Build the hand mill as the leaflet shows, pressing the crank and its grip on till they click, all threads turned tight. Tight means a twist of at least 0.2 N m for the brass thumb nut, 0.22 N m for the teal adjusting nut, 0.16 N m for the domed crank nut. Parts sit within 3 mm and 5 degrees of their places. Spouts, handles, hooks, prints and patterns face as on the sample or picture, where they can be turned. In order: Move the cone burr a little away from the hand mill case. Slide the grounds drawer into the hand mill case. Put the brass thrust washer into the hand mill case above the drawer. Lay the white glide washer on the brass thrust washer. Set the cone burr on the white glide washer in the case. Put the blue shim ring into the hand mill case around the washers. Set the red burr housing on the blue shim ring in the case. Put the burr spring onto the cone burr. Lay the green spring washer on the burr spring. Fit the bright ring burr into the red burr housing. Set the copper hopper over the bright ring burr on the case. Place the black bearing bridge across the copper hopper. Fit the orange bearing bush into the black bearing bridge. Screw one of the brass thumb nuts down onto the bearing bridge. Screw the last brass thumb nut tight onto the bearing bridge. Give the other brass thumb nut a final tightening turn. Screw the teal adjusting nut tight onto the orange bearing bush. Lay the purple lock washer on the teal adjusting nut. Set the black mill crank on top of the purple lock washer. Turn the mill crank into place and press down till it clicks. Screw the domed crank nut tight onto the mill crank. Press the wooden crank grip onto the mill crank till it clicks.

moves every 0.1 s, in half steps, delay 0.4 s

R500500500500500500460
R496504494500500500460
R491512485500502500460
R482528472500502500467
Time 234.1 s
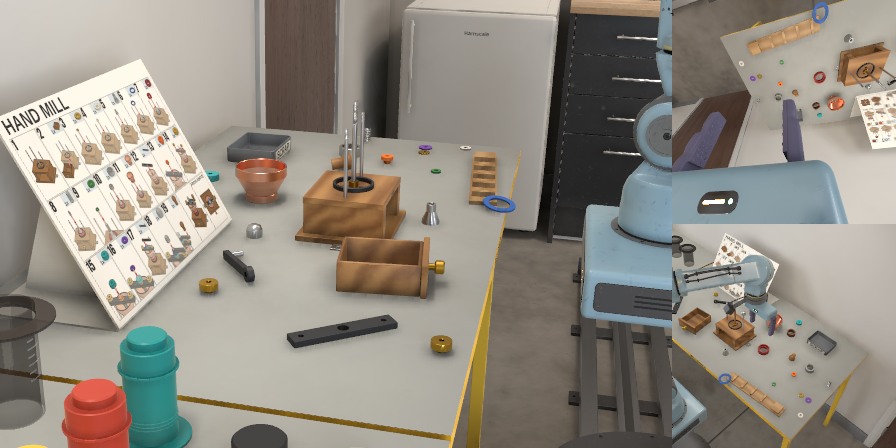C520 R577520681500600500476500403072e633487624

R475546463500504500500
R468564453500506500500
R464580447500506500500
R463588445500506500500
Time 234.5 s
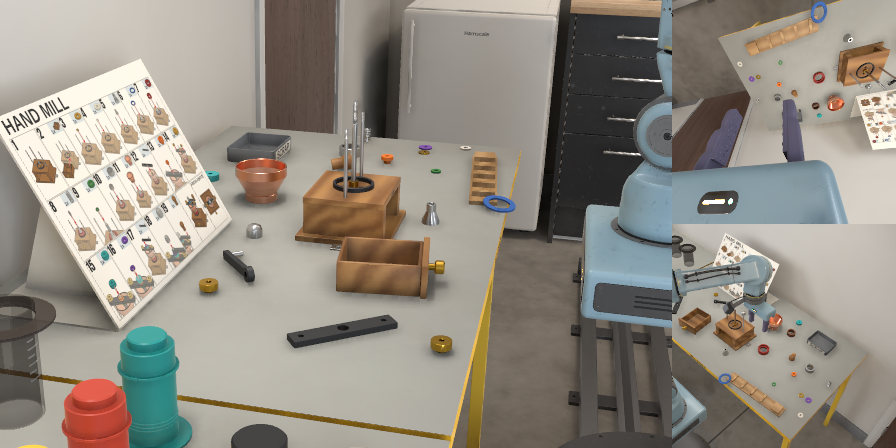C520 R576522679500600500475500403044e633487624

R465590445500508500500
R467590446500508500500
R466590448500508500500
R466592448499508502500
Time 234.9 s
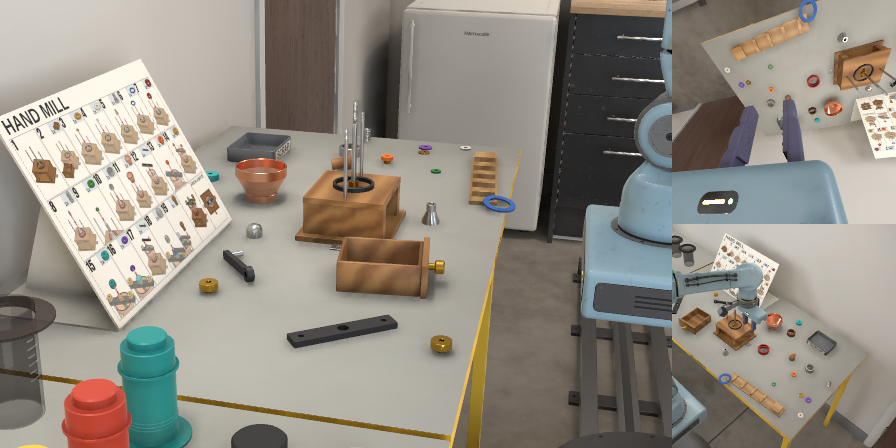C520 R569537669500600500471500404030e635487622

R466594448499506502500
R466592448500506500500
R465590450500508500500
R467590451500508500500
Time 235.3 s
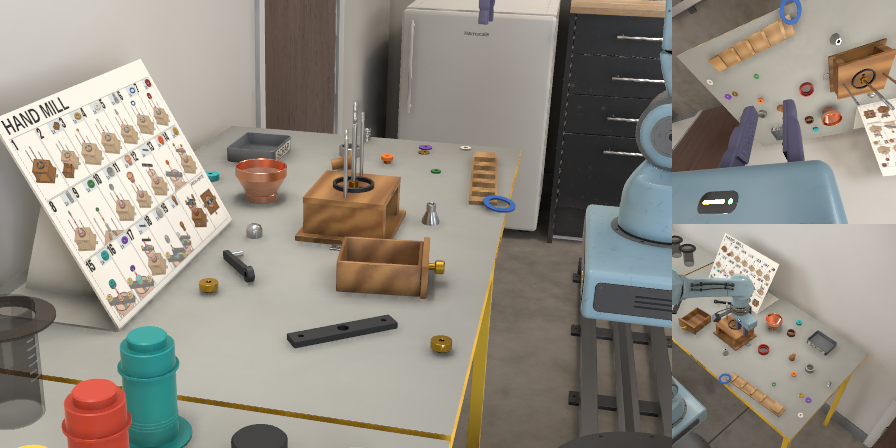C520 R562557657500600500466500406030e633487622

R467590451500506500500
R466592448500506500500
R466592448502508501500
R466592448502508501500
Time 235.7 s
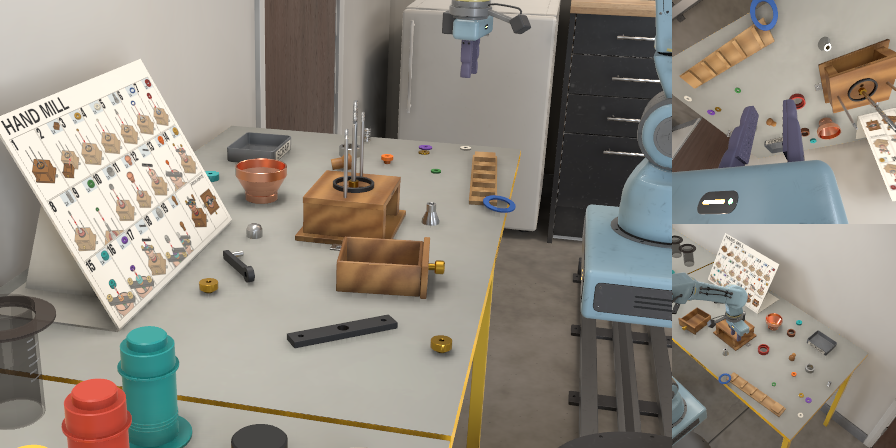C520 R554577646500600500461500408030e624488624

R466590448500508500500
R467582451499506502500
R471568457499504502500
R478550466500504500500
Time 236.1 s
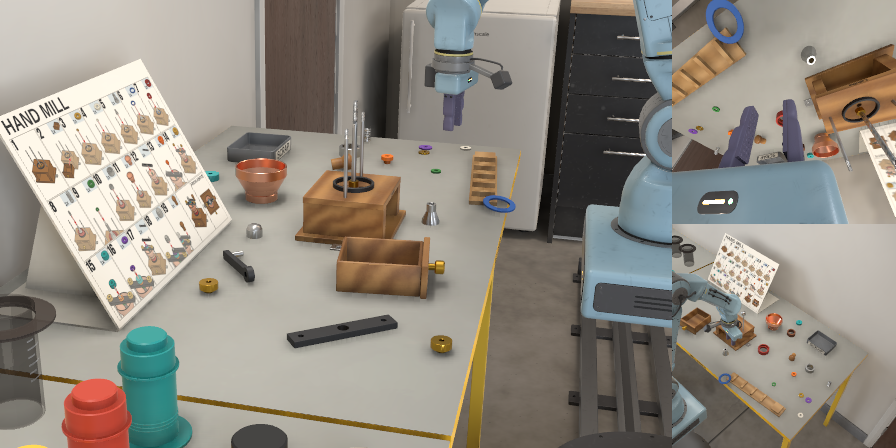C520 R547597635500600501456501410030e608491626

R484532478
R493516486
hold
R500500500
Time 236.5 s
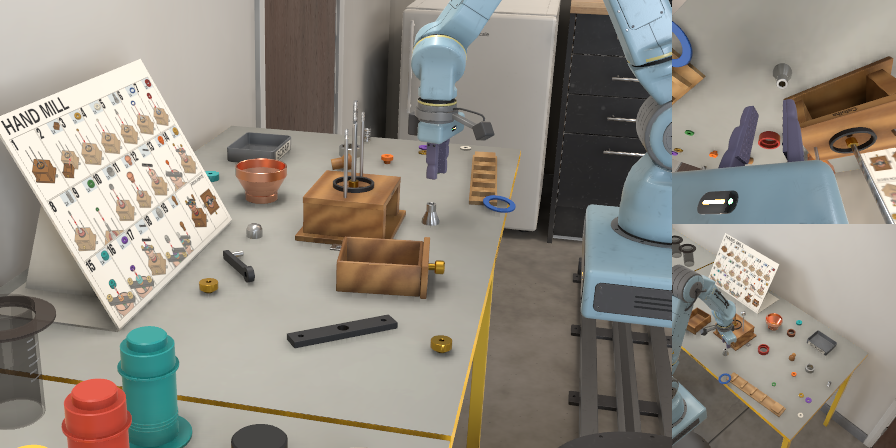C520 R540614624500600500453500412030e591498625

hold
hold
hold
hold
R503514503500502500500
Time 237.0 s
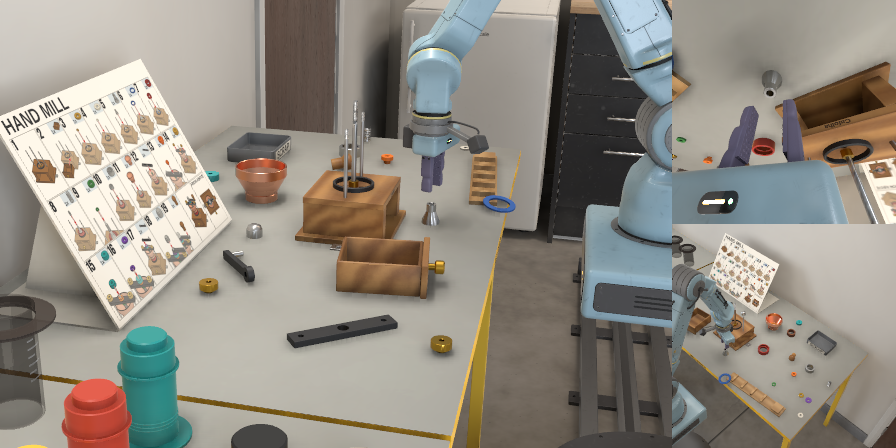C520 R539617622500600500452500412030e586500623

R505528504
R504534506
R506530507
R506526507
R504522506
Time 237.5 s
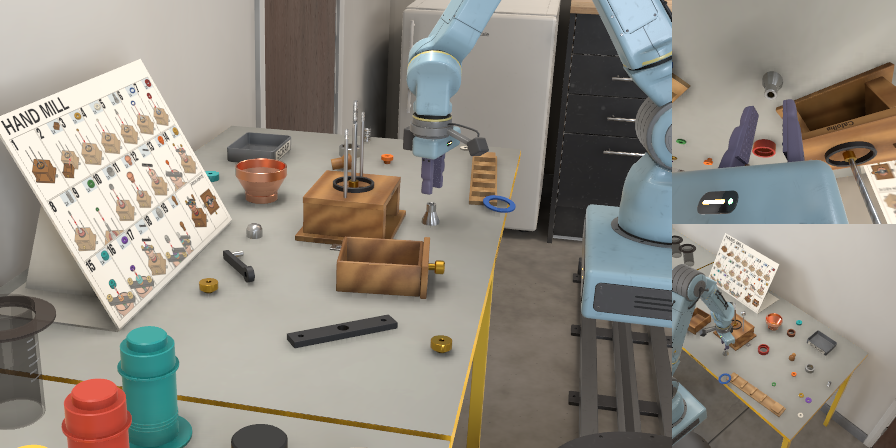C520 R539619622500600500451500413030e585501624

R501514503
hold
hold
R500498500500500500470
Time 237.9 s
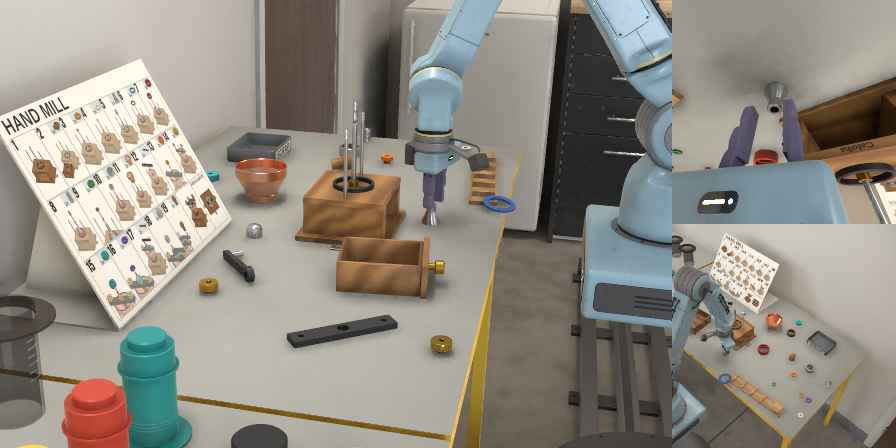C520 R540625624500600500451500413030e581503624

hold
hold
hold
hold
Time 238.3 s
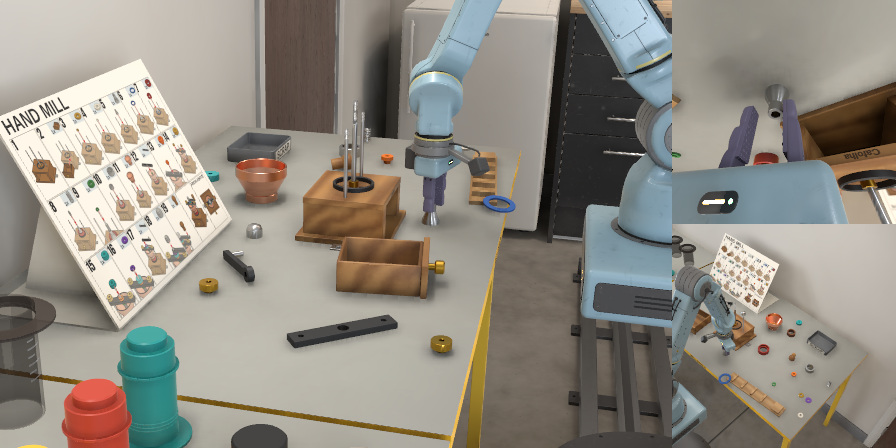C520 R540627624500600500451500413030e579504625

hold
R500498500
R501486503
R504474506
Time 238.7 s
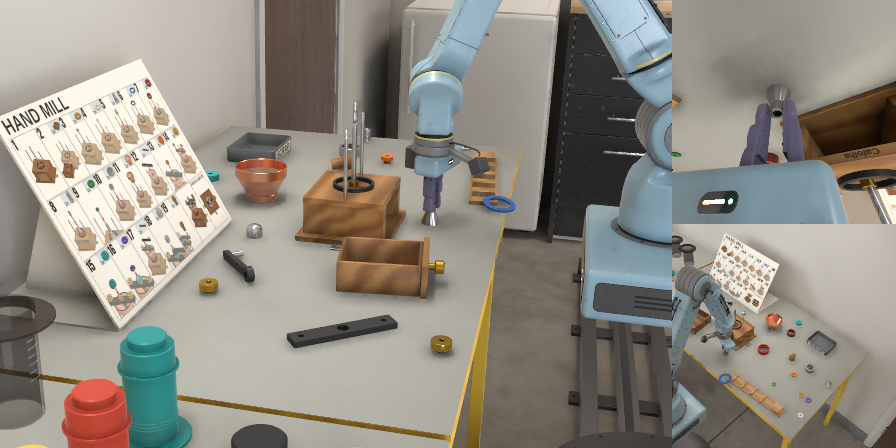C520 R540626624500600500451500413015e580504625

R518476519
R530488531
R526506526
R514520513
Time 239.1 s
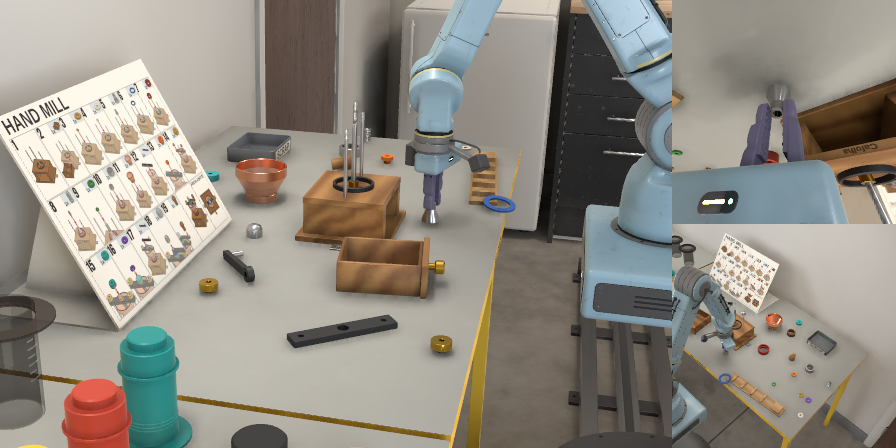C520 R540624624500600500451500413014e581504625

R505524504
R502518501
hold
R500502500
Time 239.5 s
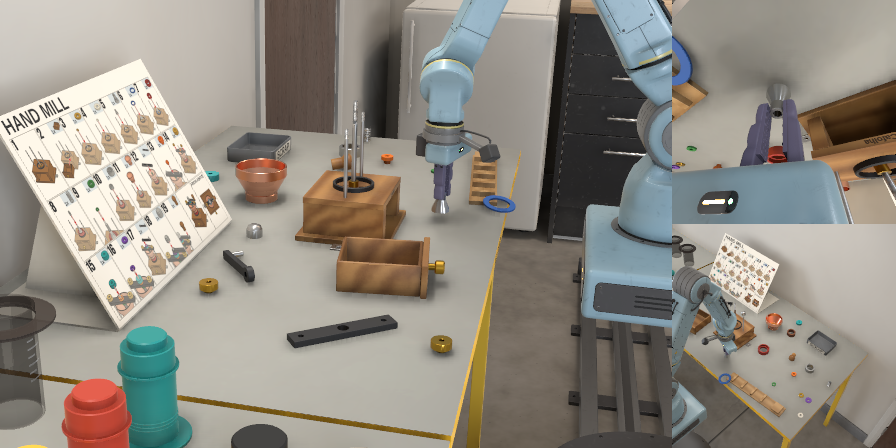C520 R545623629500600500451500413014e585501628

hold
hold
R500502500500500500510
hold
hold
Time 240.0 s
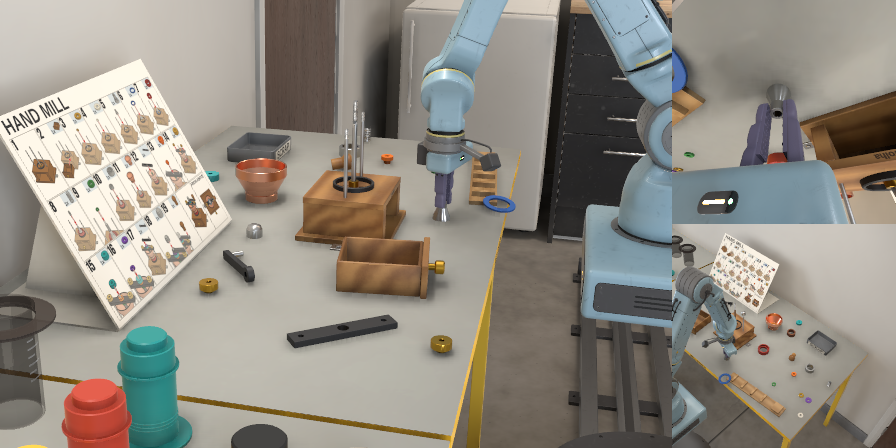C520 R546626629500600500451500413014e582503628

hold
R498492499
R497482497
R497466492500500500512
R497446492500498500500
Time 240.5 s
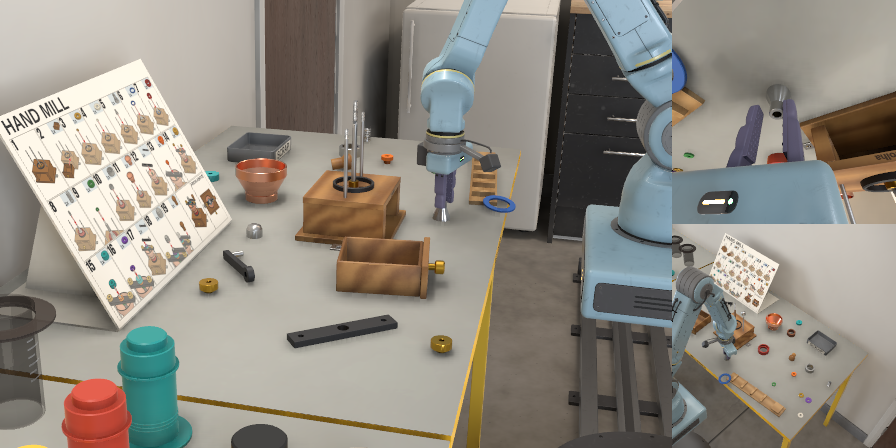C520 R546627629500600500451500413024e582503628

R497442472500494500500
R494454438500490500500
R490470408500486500500
R487482396500484500500
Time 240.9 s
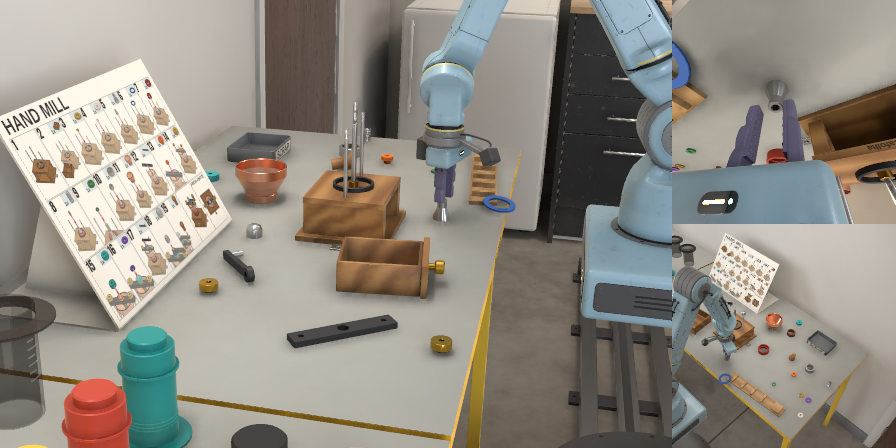C520 R545623629500600500451500413026e585501627

R487490390500482500500
R488494388500482500500
R488496388500482500500
R487498385498482499500
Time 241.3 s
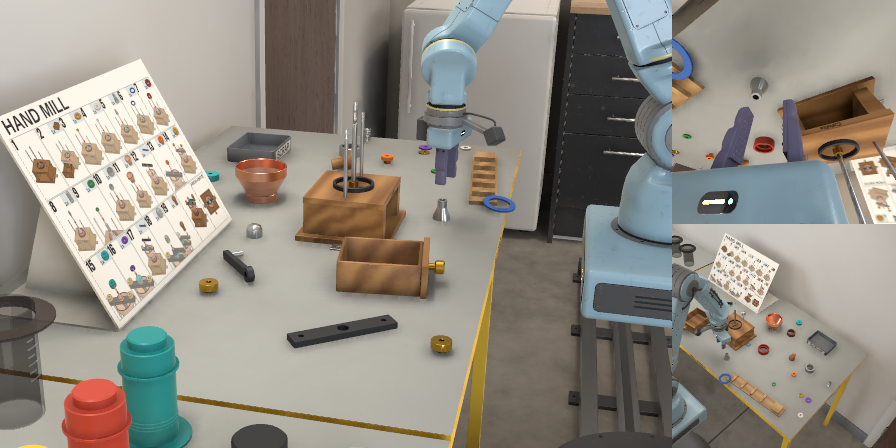C520 R544613617500600500457500410036e593497621

R488500388498482499500
R488504388500482500500
R489508395499484502500
R491512411499486502500
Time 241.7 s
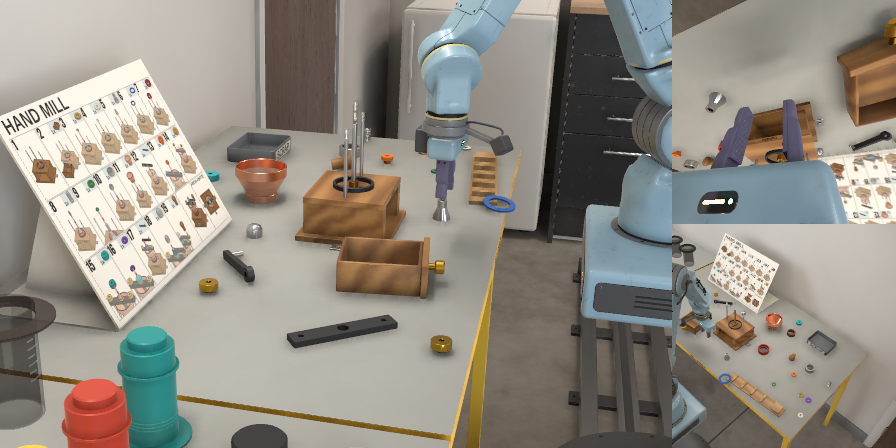C520 R541611593500600501470501405036e591498611

R492512433500488500500
R495510456500492500500
R498506475
hold
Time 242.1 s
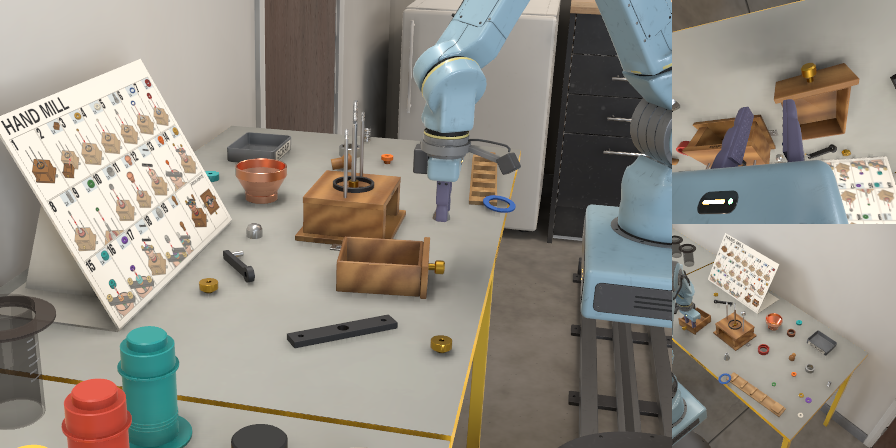C520 R539611569500600500482500402036e586502600

hold
hold
hold
hold
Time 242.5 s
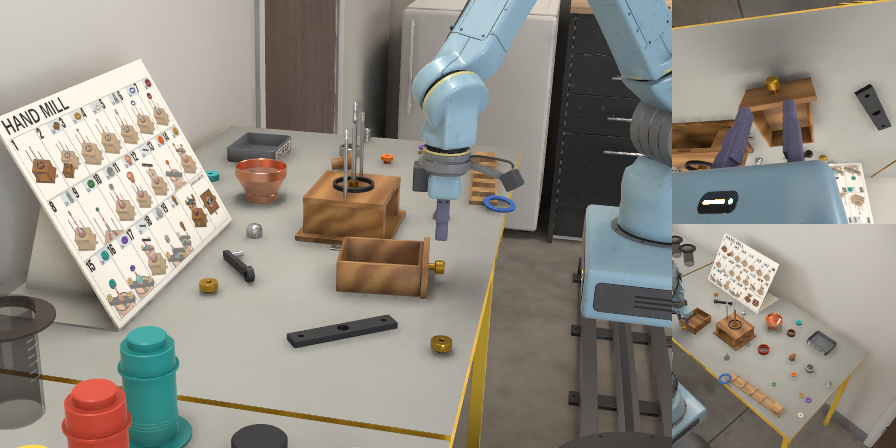C520 R538614558500600500488500401036e583506594

R501512503
R501526507
R501536507500498500500e478514501
R501540507
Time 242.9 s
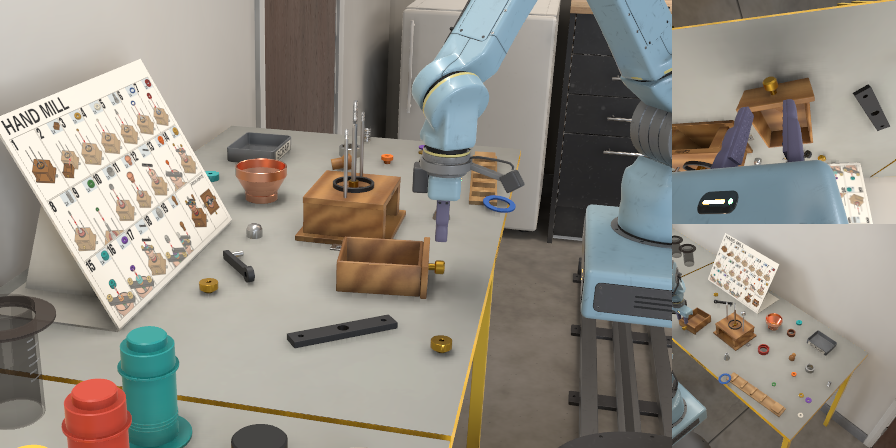C520 R538614558500600500488500401036e583506594

R502544505
R501540503
R501532503
R500524504500500500464
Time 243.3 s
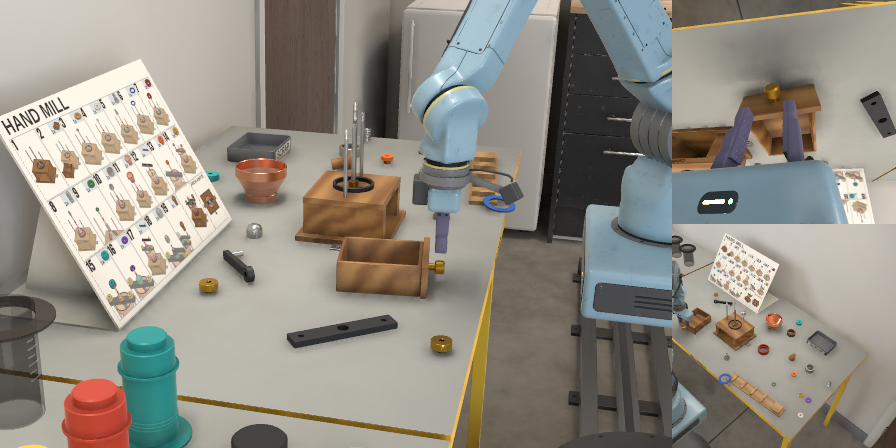C520 R538619559500600500489500401036e581507594

hold
R500504500
R500500500
hold
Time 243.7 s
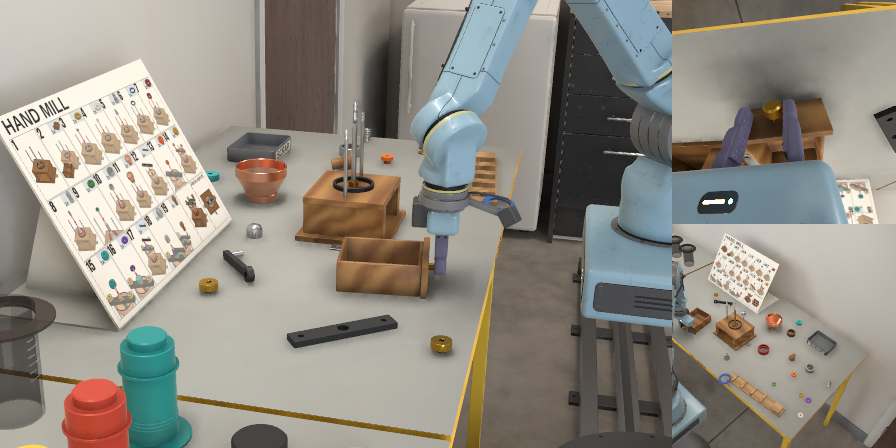C520 R539627560500600500489500401036e576511592

hold
R500498500
R502486501
R507468505500502500500
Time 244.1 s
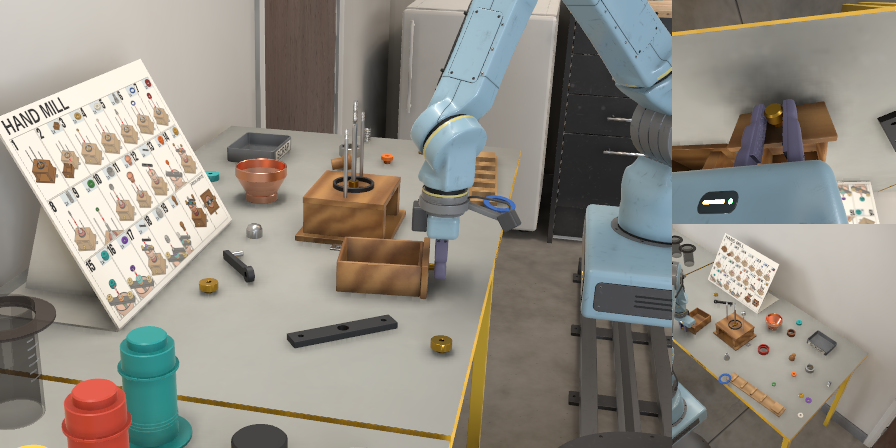C520 R539628560500600500489500401019e575512591

R522450514500506500500
R539436521500510500500
R556422531500512500500
R567418540500514500500
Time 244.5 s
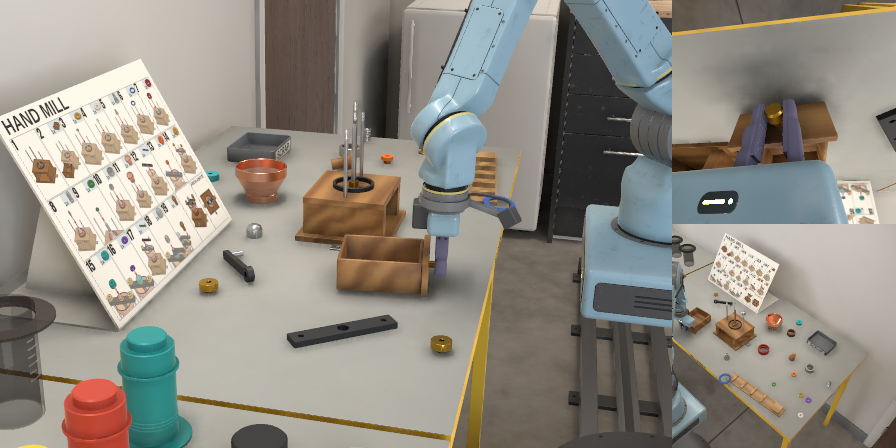C520 R539626560500600500489500401019e576511592

R574420550500516500500
R575428559500516500500
R577438569500516500500
R577452579500516500500
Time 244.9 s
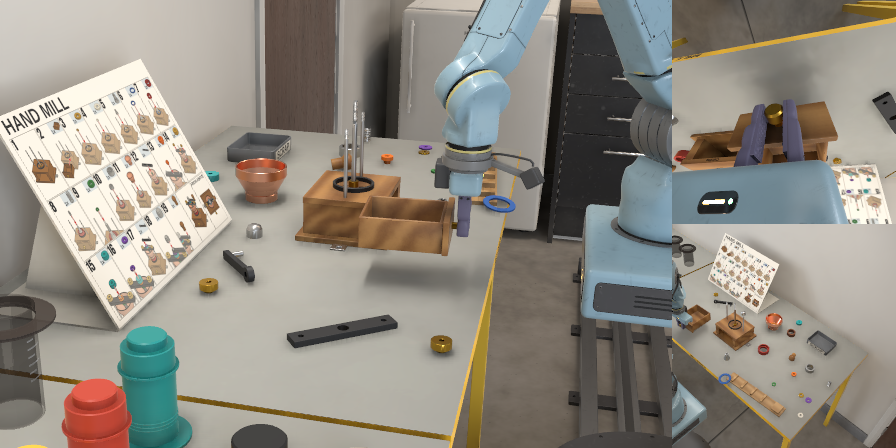C520 R548612566500600500481500402019e588502598

R565480590500516500500
R551508597501516498500
R521544586501516498500
R488574571502516501500
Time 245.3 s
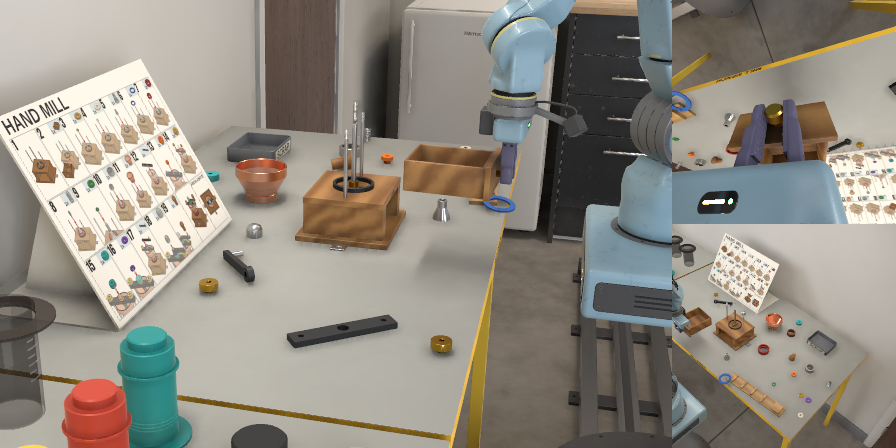C520 R565598579499600500470499405019e611490609

R463582545502516501500
R454568519502514501500
R461548505502508501500
R473530501502504501500
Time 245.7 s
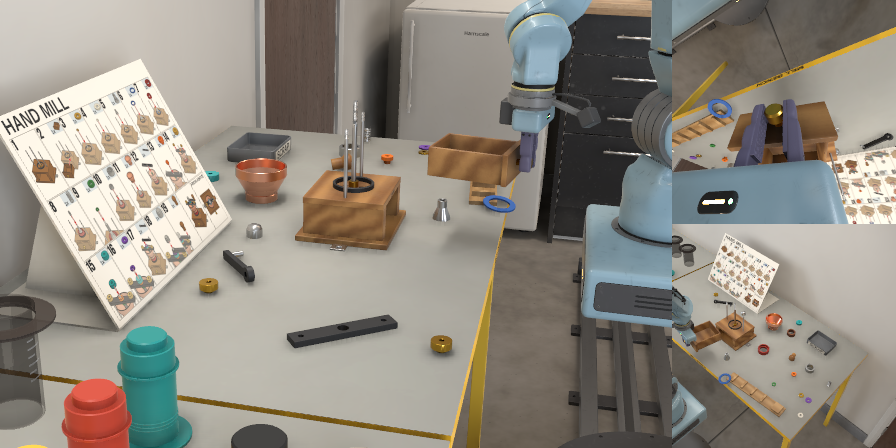C520 R573602598500600499458499409019e623488615

R487514501
hold
hold
hold
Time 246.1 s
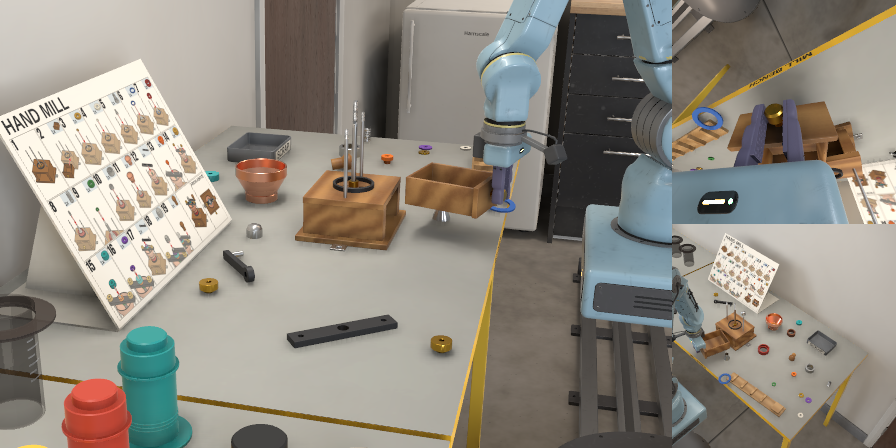C520 R564616602500600500451500413019e602493613

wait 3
R500504500500490500500
R498510499500478500500
R497522501501466498500
R497532503501462498500
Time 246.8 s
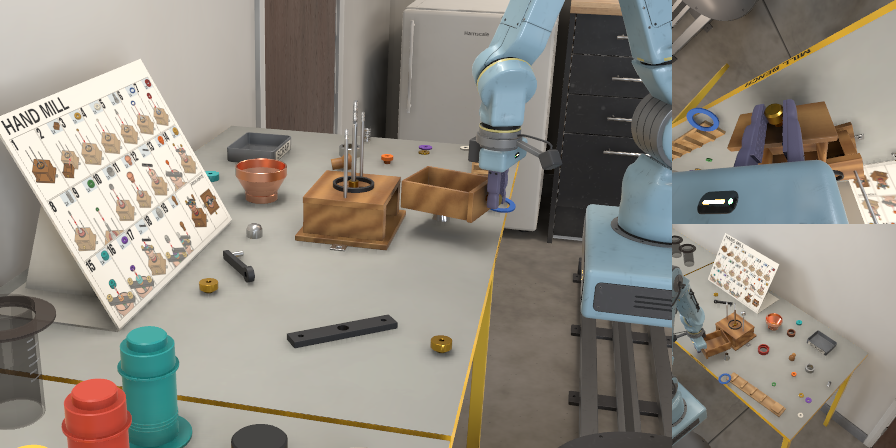C520 R563617602500600500451500413019e599494613

R490532502500474500500
R485524504500490500500
R480514506
R479504508
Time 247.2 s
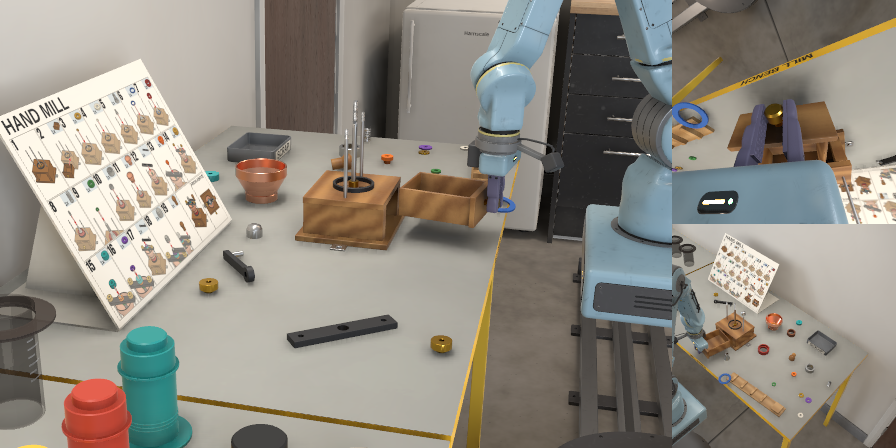C520 R563619602501600500464501407019e596495613

R480498506
R481498503
R488500501
hold
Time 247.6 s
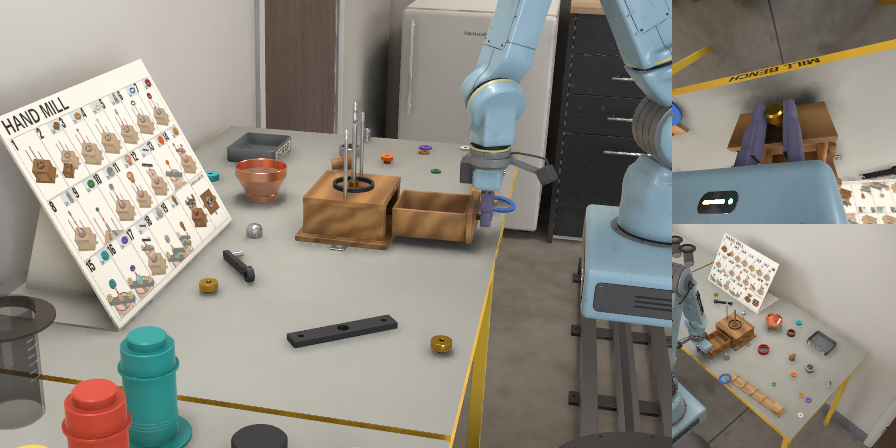C520 R560625603501600500476501403019e588499613

hold
hold
R488498503
R471500507
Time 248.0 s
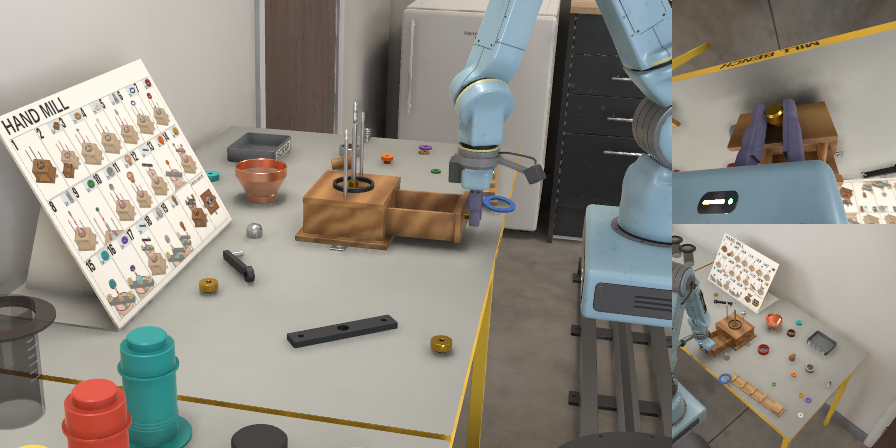C520 R556625604501600500476501403019e587500614

R453502512
R438500517
R431500518
R434502517
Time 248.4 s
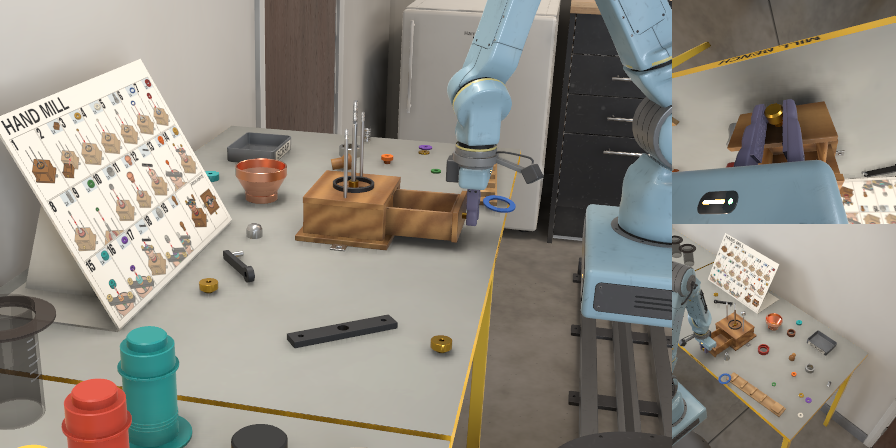C520 R554625604501600500476501403019e587500614

R445502515501500503500
R456500511
R466502509
R471502507
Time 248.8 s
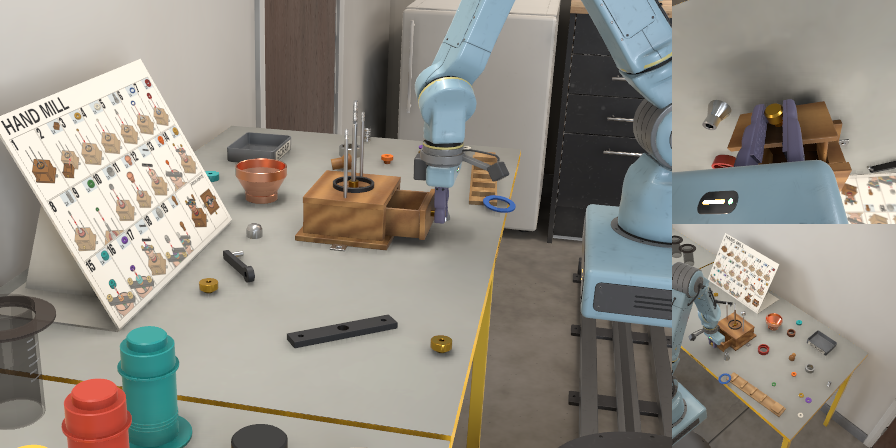C520 R541625608502600500476501403019e581503617

R478502506
R485502504
hold
hold
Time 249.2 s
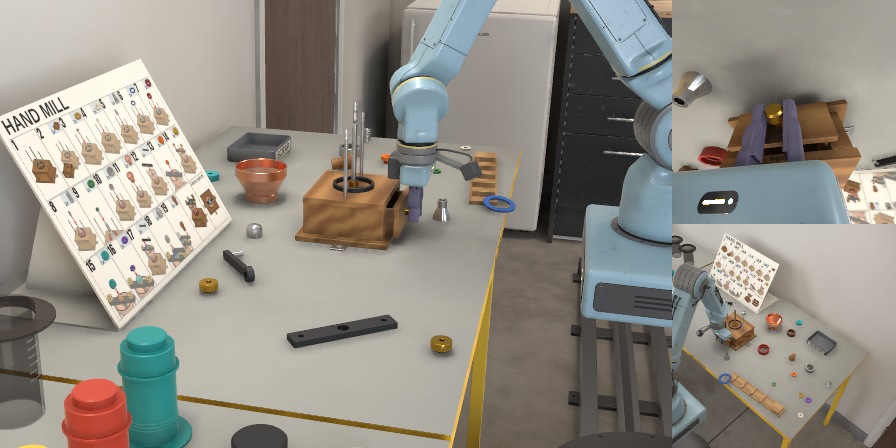C520 R532626610501600500476501403019e576507619

R495500502500500500500
R493500501
hold
hold
R496500500
